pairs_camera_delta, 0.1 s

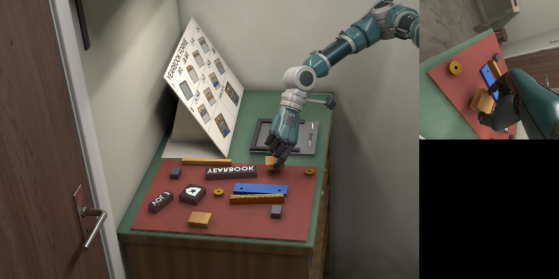R 179 52 1873, -37 78 51, -4 54 -84, 22, tips 15 20 124, 15 71 125, 6 44 66, -9 40 59, -21 39 53. Base. Camera 1096, -9 -85 -52

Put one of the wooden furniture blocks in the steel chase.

position x=-5 y=-31 z=+3 rotation rx=+0.4 ry=+1.1 rz=+1.0 grip=-15 thumb thumb_x=+2 thumb_y=+19 thumb_z=-4 index index_x=+2 index_y=-19 index_z=-5 middle middle_x=+0 middle_y=+0 middle_z=-2 ring ring_x=+0 ring_y=+1 ring_z=-1 little little_x=+0 little_y=+1 little_z=-1 | base forward=+0 left=+0 turn_left=+0.0
